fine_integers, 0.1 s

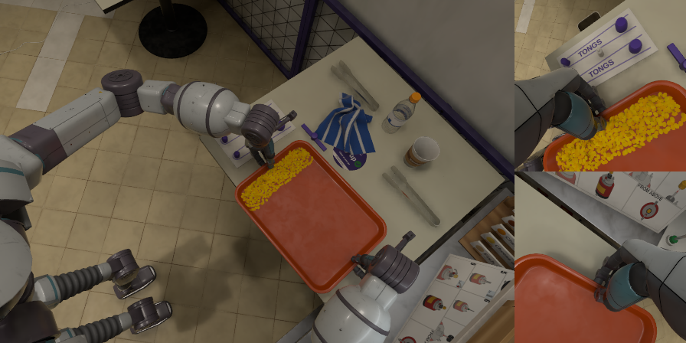R 820 -309 859, -10 56 -82, 15 -81 -57, 0, tips 22 56 151, 33 76 153, 8 75 153. L 744 87 859, 11 -58 -81, 14 -80 59, 0, tips 22 -55 151, 33 -74 154, 8 -73 153. Base. Camera 488 -218 1884, 19 28 -94, 87 -49 3
81957,-30891,85879,-25316,-2270,696,0,2203,5570,15070,3344,7630,15330,814,7477,15338,74382,8654,85892,25062,2231,750,0,2200,-5519,15102,3342,-7411,15370,815,-7341,15256,0,0,0

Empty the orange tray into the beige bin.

81211,-29680,86289,-25217,-2408,776,0,2420,7511,14143,3197,6562,14971,763,6410,14843,73367,10275,86283,25129,2363,732,0,2432,-7565,14177,3177,-6287,14978,772,-6457,14862,12,0,1
